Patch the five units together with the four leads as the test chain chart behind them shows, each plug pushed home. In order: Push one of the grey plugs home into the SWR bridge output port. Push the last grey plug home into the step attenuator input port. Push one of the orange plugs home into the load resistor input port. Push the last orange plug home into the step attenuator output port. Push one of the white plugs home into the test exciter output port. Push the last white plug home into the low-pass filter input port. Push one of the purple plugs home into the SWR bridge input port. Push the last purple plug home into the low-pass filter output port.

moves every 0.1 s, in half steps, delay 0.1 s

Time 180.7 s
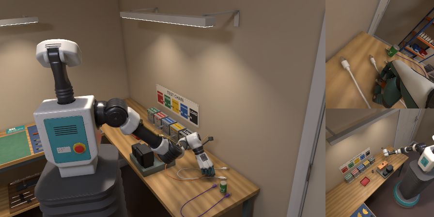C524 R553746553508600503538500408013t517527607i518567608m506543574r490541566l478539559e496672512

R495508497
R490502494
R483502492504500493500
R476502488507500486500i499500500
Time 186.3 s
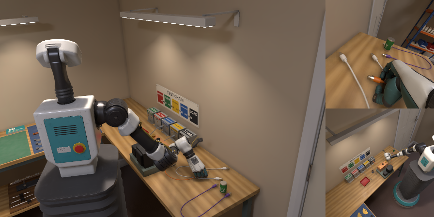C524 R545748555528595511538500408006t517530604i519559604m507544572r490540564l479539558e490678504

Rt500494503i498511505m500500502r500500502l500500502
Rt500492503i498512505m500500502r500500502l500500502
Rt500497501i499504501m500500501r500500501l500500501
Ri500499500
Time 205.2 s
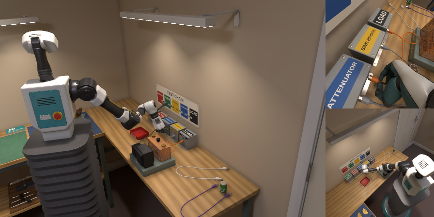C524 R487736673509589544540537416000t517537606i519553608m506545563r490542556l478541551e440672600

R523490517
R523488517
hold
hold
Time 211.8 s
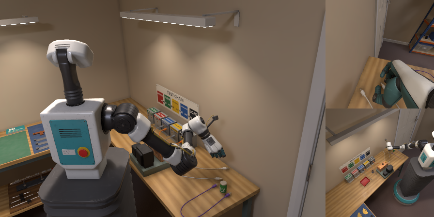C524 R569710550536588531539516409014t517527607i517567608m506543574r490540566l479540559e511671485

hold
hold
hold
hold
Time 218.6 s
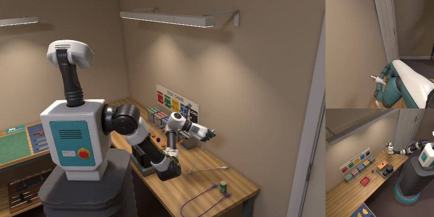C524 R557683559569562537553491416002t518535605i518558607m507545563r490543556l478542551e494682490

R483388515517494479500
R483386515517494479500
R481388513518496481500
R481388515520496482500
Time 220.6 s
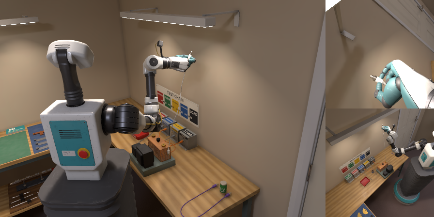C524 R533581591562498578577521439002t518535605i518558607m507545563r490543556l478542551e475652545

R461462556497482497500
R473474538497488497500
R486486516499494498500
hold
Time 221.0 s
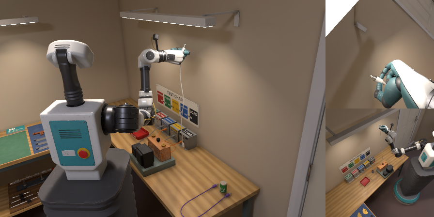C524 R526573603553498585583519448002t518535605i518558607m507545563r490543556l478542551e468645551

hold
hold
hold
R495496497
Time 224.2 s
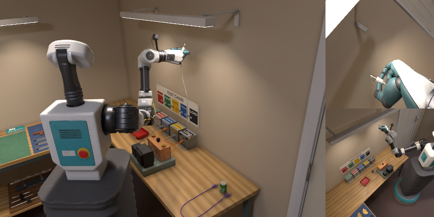C524 R525573603552497585584519449002t518535605i518558607m507545563r490543556l478542551e467645551

hold
hold
hold
hold
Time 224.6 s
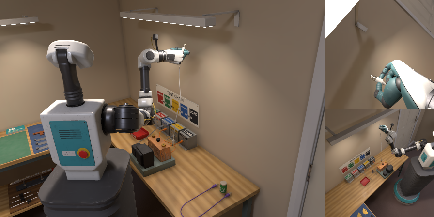C524 R525573603552497585584519449002t518535605i518558607m507545563r490543556l478542551e467645551

hold
hold
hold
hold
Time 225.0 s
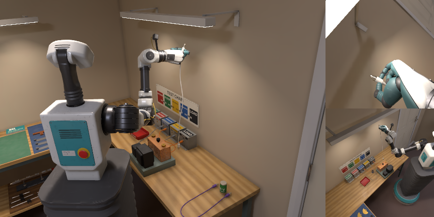C524 R525573603552497585584519449002t518535605i518558607m507545563r490543556l478542551e467645551

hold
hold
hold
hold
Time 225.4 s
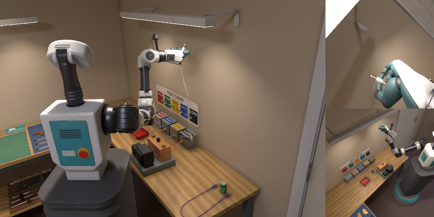C524 R525573603552497585584519449002t518535605i518558607m507545563r490543556l478542551e467645551

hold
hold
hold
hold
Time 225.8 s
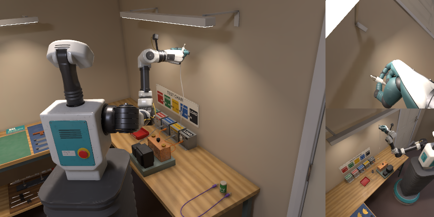C524 R525573603552497585584519449002t518535605i518558607m507545563r490543556l478542551e467645551

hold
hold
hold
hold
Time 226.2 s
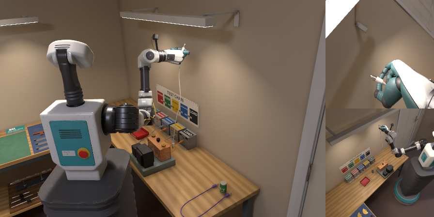C524 R525573603552497585584519449002t518535605i518558607m507545563r490543556l478542551e467645551

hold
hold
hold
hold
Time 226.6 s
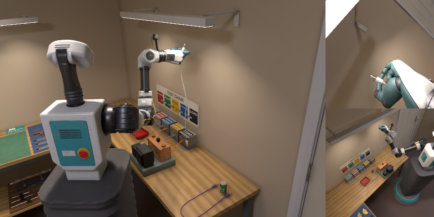C524 R525573603552497585584519449002t518535605i518558607m507545563r490543556l478542551e467645551

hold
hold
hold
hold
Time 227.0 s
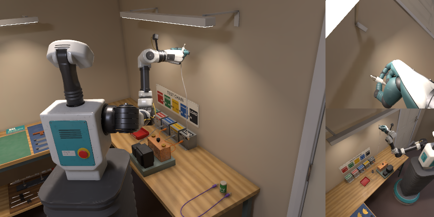C524 R525573603552497585584519449002t518535605i518558607m507545563r490543556l478542551e467645551

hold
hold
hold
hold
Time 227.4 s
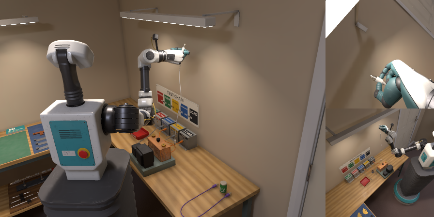C524 R525573603552497585584519449002t518535605i518558607m507545563r490543556l478542551e467645551

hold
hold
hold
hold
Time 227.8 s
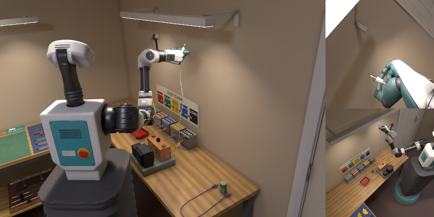C524 R525573603552497585584519449002t518535605i518558607m507545563r490543556l478542551e467645551

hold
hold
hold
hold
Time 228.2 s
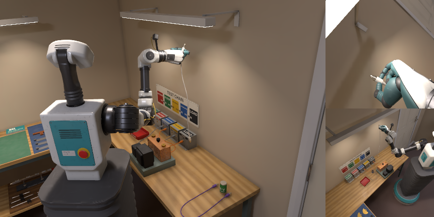C524 R525573603552497585584519449002t518535605i518558607m507545563r490543556l478542551e467645551

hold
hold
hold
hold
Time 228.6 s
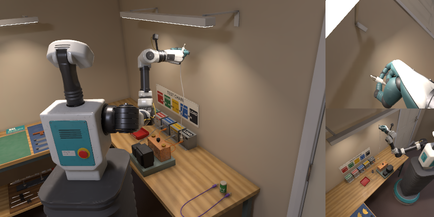C524 R525573603552497585584519449002t518535605i518558607m507545563r490543556l478542551e467645551

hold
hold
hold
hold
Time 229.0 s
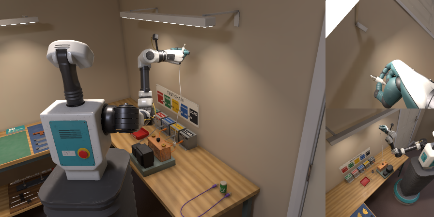C524 R525573603552497585584519449002t518535605i518558607m507545563r490543556l478542551e467645551

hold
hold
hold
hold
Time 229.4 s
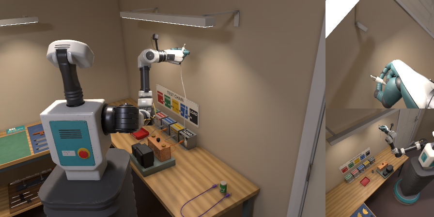C524 R525573603552497585584519449002t518535605i518558607m507545563r490543556l478542551e467645551

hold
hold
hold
B502501500
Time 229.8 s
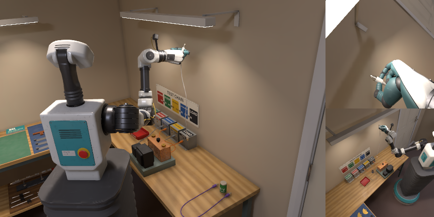C524 R525573603552497585584519449002t518535605i518558607m507545563r490543556l478542551e467645551

B505503501
B510506502
B514509502
B519512503
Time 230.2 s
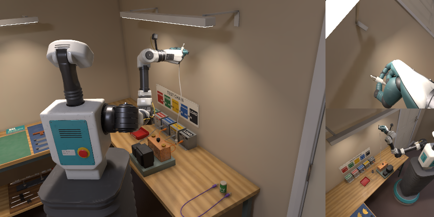C524 R524573605552497585584519449002t518535605i518558607m507545563r490543556l478542551e466645553

Rt504514494i504484489 B523514504
Rt503511496i503487492 B527516504
Rt503506498i502491494m500500499l500501499 B530518505
Rt502505499i502493496 B533521505
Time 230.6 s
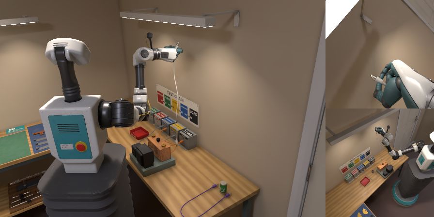C524 R517573616551497586585519450002t519534606i518558607m507545563r490543556l478542551e460645564

B537523506
Ri501493496l500499500 B539524506
B542526507
R496498501 B544527507
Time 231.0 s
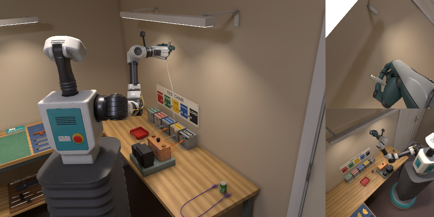C524 R507573634550497587585519452003t520533607i519558607m507545562r490543555l478542550e450645581

Rt500507497m500500501 B546528508
B547529508
B548530508
B549530508
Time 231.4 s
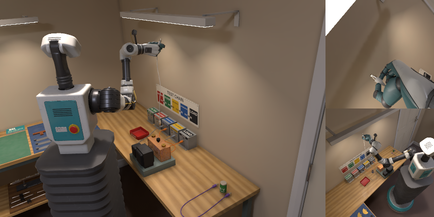C524 R491573661547497588587519454003t519533607i519558607m507545563r490543555l477542550e437645602

B548530508
B549531508
B547529507
B546528507
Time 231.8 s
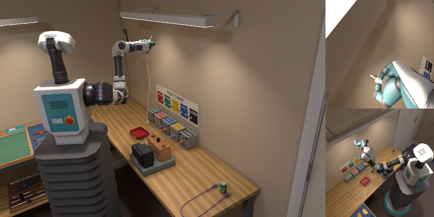C524 R475573685545497589588519456003t519533607i519558607m507545563r490543555l477542550e423645625

B546528508
B543527507
B542526507
B540525506
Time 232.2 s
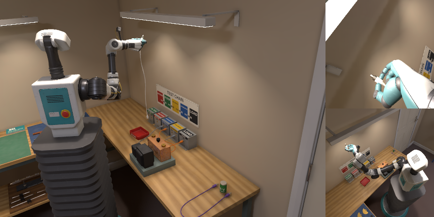C524 R462573704544497590589519458003t519533607i519558607m507545563r490543555l477542550e410645646

B537523506
B533520505
B530518505
B525515504
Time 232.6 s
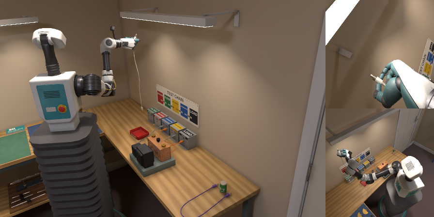C524 R448573724542497591589519459003t519533607i519558607m507545563r490543555l477542550e398645663

B521513504
Rt501508496i501494497 B517511503
B514508502
B509505501
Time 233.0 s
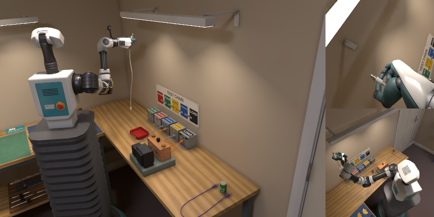C524 R441573733541497591590519460003t519533607i518558607m507545563r490543555l477542550e391645673

B504503501
hold
hold
hold
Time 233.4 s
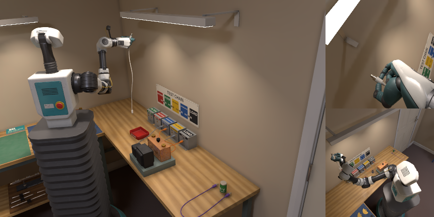C524 R440573735541497591590519460003t519533606i518558607m507545563r490543555l477542550e389645675

hold
hold
hold
hold
